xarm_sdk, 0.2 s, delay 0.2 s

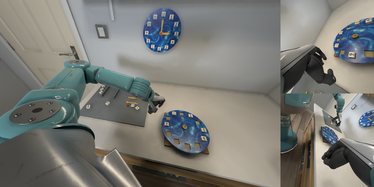R 502 -261 143, 0 0 -100, 0 100 0, 0, tips 11 43 121, 22 48 125, 3 51 126. L 452 250 85, 0 -1 -100, -100 5 0, 24, tips 17 -20 107, 17 -74 108, 7 -43 74. Base. Head 47 41. Camera 154 62 502, 52 55 -66, 73 -68 0
right.set_servo_cartesian([502.2, -260.9, 142.7, 179.8, -0.2, 179.9])
right.set_gripper_position(0)
right.move_thumb(11.2, 42.5, 121.3)
right.move_index(22.0, 48.2, 125.0)
right.move_middle(3.4, 50.8, 125.6)
left.set_servo_cartesian([452.0, 249.7, 84.9, 179.8, -0.6, -92.7])
left.set_gripper_position(210)
left.move_thumb(16.9, -19.8, 107.0)
left.move_index(17.1, -73.8, 108.0)
left.move_middle(6.6, -43.1, 73.7)
base.move(0.0, 0.0, 0.0)
head.move(46.9, 41.0)

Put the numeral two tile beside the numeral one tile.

right.set_servo_cartesian([502.1, -260.9, 142.8, 179.9, -0.2, 179.9])
right.move_thumb(10.4, 42.5, 121.4)
right.move_index(21.7, 47.0, 124.9)
right.move_middle(3.0, 50.0, 125.5)
left.set_servo_cartesian([420.9, 366.9, 78.2, 179.6, 0.0, -68.0])
left.set_gripper_position(208)
left.move_thumb(16.8, -19.7, 107.1)
left.move_index(17.0, -73.3, 108.1)
left.move_middle(6.6, -43.1, 73.8)
base.move(0.0, 0.1, 0.0)
